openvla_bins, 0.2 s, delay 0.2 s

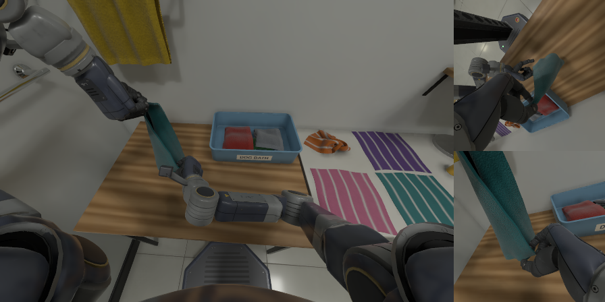R -184 65 534, -75 18 64, 32 -75 58, 8, tips 15 30 125, 15 64 126, 7 43 74, -10 40 66, -21 39 59. L -208 -119 380, 30 -22 93, -7 -97 -21, 0, tips 19 -38 123, 16 -54 124, 7 -45 63, -10 -43 56, -22 -41 51. Base. Head 0 52. Camera 615, 0 -61 -79

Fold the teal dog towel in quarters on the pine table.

128 127 128 128 128 128 4 127 128 128 127 128 128 127 128 129 127 128 129 128 128 128 128 128 128 128 128 128 0 128 128 128 128 128 128 128 128 128 128 128 128 128 128 128 128 128 128 128 128
